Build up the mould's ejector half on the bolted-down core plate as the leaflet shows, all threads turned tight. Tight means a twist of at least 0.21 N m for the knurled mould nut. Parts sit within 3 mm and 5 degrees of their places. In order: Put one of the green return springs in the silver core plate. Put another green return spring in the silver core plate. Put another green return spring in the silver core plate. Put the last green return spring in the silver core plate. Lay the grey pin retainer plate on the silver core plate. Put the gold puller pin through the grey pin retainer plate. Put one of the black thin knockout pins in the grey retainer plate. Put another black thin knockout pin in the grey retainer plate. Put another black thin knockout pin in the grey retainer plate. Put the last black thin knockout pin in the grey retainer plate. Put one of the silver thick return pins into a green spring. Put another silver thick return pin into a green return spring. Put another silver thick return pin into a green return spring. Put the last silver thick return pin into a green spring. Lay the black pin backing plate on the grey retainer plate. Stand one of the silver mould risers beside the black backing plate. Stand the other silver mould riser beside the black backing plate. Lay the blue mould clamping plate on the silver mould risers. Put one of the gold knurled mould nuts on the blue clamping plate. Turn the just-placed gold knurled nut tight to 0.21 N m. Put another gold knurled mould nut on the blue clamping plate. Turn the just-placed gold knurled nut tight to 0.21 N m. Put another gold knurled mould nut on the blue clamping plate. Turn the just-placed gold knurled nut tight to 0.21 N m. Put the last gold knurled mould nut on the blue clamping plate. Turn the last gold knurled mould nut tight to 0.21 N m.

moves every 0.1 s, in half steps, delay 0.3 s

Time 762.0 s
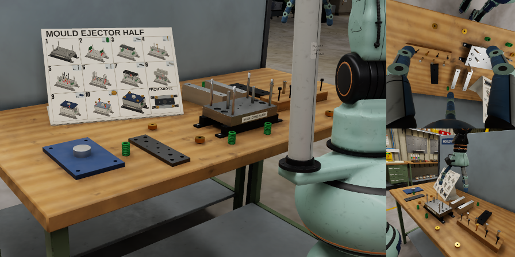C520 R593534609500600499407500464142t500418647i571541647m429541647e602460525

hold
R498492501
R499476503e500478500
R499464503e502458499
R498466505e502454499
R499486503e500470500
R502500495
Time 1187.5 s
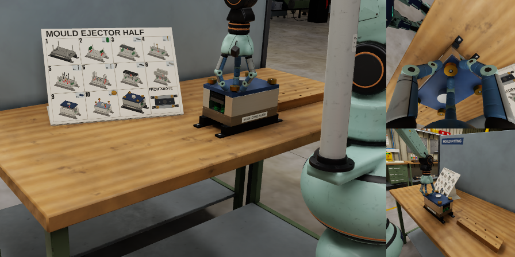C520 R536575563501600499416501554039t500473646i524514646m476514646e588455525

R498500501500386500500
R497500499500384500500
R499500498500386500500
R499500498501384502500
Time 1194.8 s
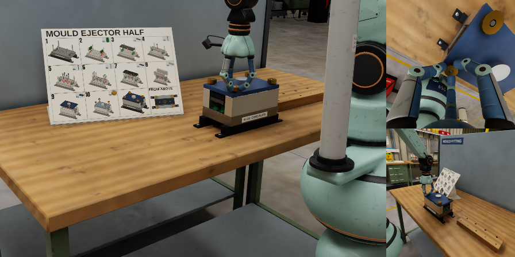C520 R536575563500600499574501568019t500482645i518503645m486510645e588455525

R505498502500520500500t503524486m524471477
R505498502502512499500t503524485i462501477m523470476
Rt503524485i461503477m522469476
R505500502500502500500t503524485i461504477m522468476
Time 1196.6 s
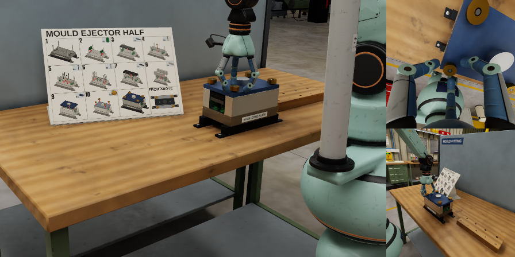C520 R536575563501600499586500551047t500467646i529514646m474516646e588455525

R511422491
R522420483
R535422473
R546432463
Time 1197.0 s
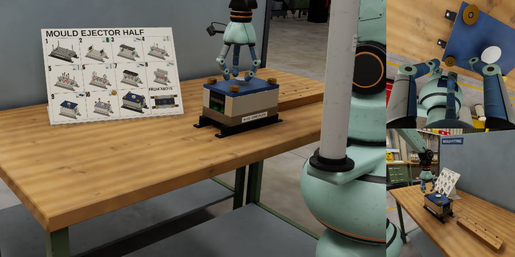C520 R537565563500600499586500551048t500468646i528515646m473516647e594453521

R547448462
R541464467
R528480477
R511492491
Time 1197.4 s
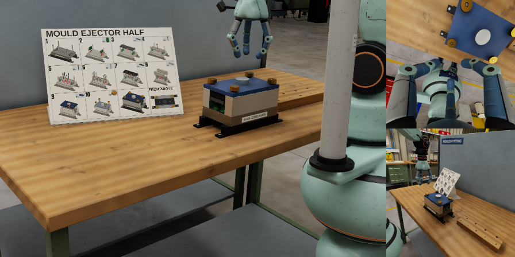C520 R544548557500600499586500551048t500468646i527516646m472516647e608451510

hold
hold
hold
hold
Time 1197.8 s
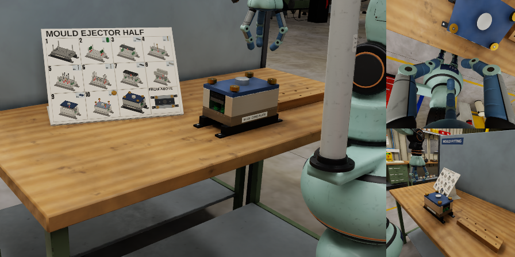C520 R550543552500600499586500551048t500468646i527516646m472516647e616452504

hold
hold
R500502500
hold
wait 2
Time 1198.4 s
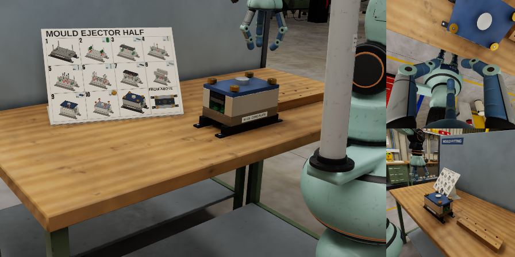C520 R550543552501600499586500551048t500468646i527516646m472516647e615452504

hold
hold
hold
hold
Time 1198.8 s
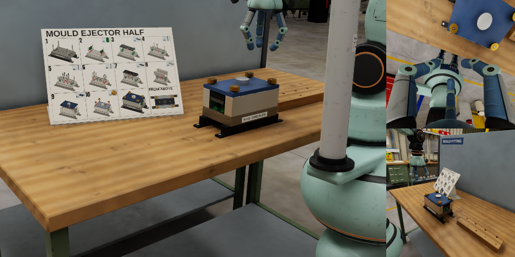C520 R550543552501600499586500551048t500468646i527516646m472516647e615452504

hold
hold
hold
hold
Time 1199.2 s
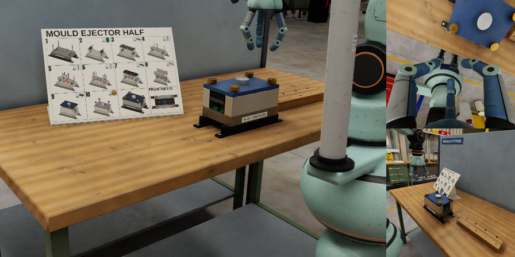C520 R550543552501600499586500551048t500468646i527516646m472516647e615452504

done
